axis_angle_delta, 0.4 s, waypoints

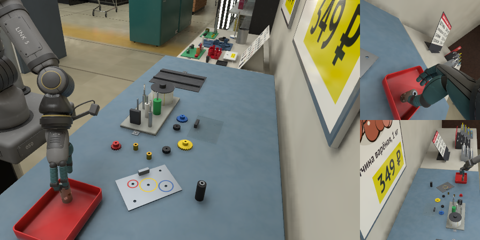R 426 -169 86, 2 1 -100, 42 -91 0, 37, tips 13 15 105, 18 64 105, 3 64 105. Base. Camera 759 -486 528, -20 81 -55, 95 29 9

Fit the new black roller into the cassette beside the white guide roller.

position: 14.7 6.3 0.8; rotation: -0.21 -0.19 0.96 21.3; gripper: 3.7; thumb: -0.1 0.0 0.0; index: 0.0 0.0 0.0; middle: 0.0 0.0 0.0
base: 0.0 0.0 0.0
